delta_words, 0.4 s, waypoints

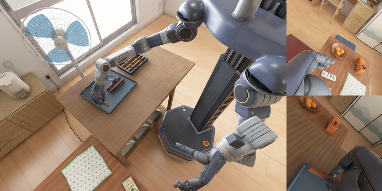R -297 743 471, 0 100 1, -56 0 -83, 0, tips 15 37 125, 16 56 126, 7 44 68, -9 40 61, -21 40 55. L 88 509 76, -82 50 26, 12 -31 95, 96, tips 15 12 123, 21 -106 124, 4 -106 125, -13 -107 122, -28 -104 102. Base. Camera 815, -4 82 57, 100 5 0

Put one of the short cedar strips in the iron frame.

R right 3 up 1 away 8 cw 3t501507498i501493498m500500499r499501499l500501499 L right 0 B500500500
